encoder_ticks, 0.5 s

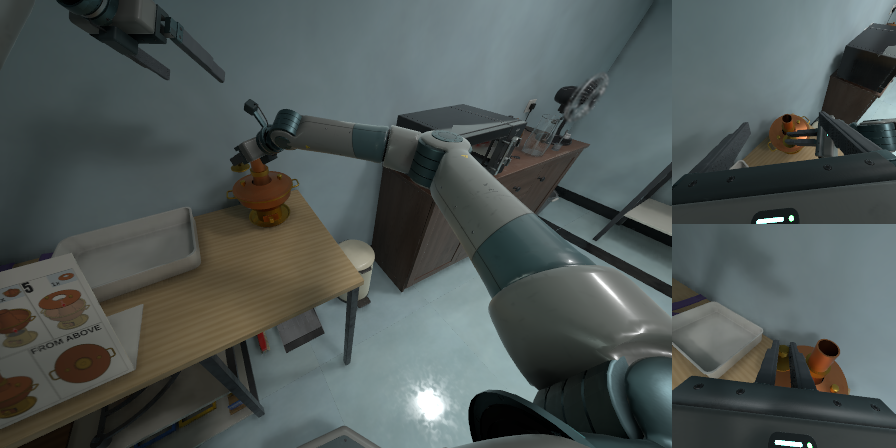R joints 91 22 -86 80 -118 39 32, 865 34 304, 68 54 -50, 62 -78 0, 18. L joints 97 22 -50 79 -112 85 20, 804 74 539, 67 -41 -62, -53 -85 0, 128. Torso joints 665. Base. Camera 136 -28 619, 71 -25 -66, -33 -94 0
3086,2303,1066,2963,711,2491,2415,18,3157,2298,1474,2947,771,3011,2274,128,665,0,0,2048

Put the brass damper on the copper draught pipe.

3124,2244,1064,2790,677,2539,2474,0,3162,2295,1475,2942,773,3016,2272,128,661,0,0,2048
